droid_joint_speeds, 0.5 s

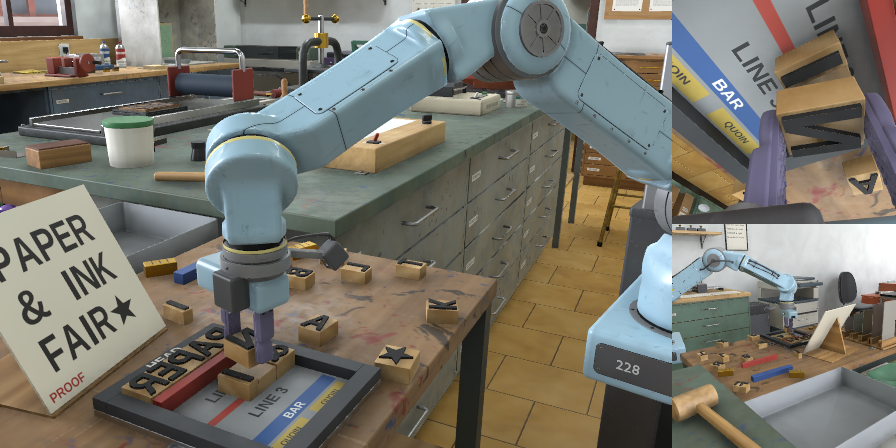R joints 33 52 9 67 -29 74 -39, 624 -306 63, -1 0 -100, -8 -100 0, 41. Torso joints 490. Base. Camera 1044 132 388, -74 -60 -30, -63 78 0

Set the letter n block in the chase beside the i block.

[-0.06, 0.18, 0.06, -0.34, -0.14, 0.20, -0.45, 0.51, 0.000, 0.000, 0.000, 0.000]
